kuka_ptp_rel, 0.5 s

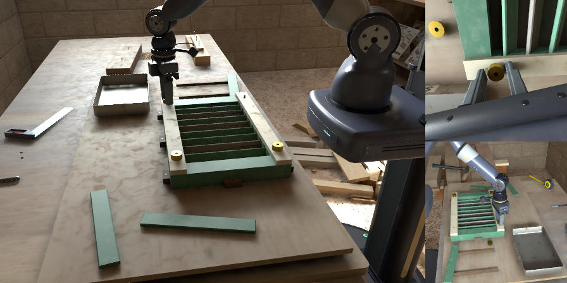R joints 23 55 72 0 53 142, 547 -209 96, -1 0 -100, -25 97 0, 33. Torso joints 519. Base. Camera 564 835 520, -13 -87 -48, -99 15 0

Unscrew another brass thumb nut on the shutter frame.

PTP_REL {A1 -0.12, A2 0.11, A3 -0.17, A4 -0.13, A5 0.11, A6 0.73}
GRIP(0.0)
